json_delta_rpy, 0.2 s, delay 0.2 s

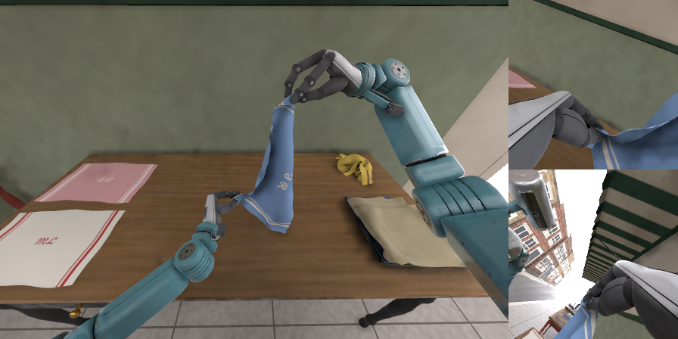R 492 -79 1282, -22 83 -52, -13 50 86, 0, tips 11 45 123, 21 47 124, 2 54 124. L 518 58 963, 66 -70 -27, -75 -63 -17, 0, tips 15 -38 125, 22 -50 126, 5 -48 125. Base. Head 0 40. Camera 149 0 1387, 77 0 -64, 0 -100 0

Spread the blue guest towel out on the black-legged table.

{"right": {"position": {"x": 3.9, "y": -7.4, "z": -5.1}, "rotation": {"roll": -0.1, "pitch": 0.0, "yaw": -6.7}}, "left": {"position": {"x": 1.4, "y": 11.4, "z": 7.2}, "rotation": {"roll": 3.4, "pitch": -1.0, "yaw": 0.4}}}
